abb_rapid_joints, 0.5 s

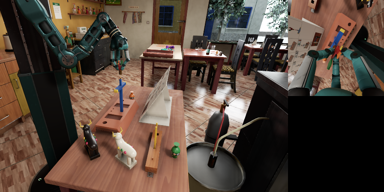R joints -82 16 123 -31 -104 -162, 205 360 322, 13 -5 -99, -72 -70 -6, 2, tips 0 -13 152, 7 4 151, -5 3 151. Torso joints 834. Base. Camera 980 38 558, -76 48 -44, 52 86 3
MoveAbsJ [-82.1,16.3,123.1,-30.9,-103.7,-161.8], vmax, fine, tool0;
g_MoveTo 2.1;
Set_thumb [0.0,-13.3,151.8];
Set_index [7.5,4.3,151.2];
Set_middle [-5.4,3.1,151.3];
Set_torso [833.9];
Set_base [0.0,0.0,0.0];

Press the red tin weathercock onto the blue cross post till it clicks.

MoveAbsJ [-82.1,15.0,122.6,-30.0,-102.1,-161.7], vmax, fine, tool0;
g_MoveTo 0.0;
Set_thumb [0.0,-6.2,148.6];
Set_index [-2.5,-1.6,145.1];
Set_middle [4.6,-2.4,144.5];
Set_base [-0.2,0.0,0.0];
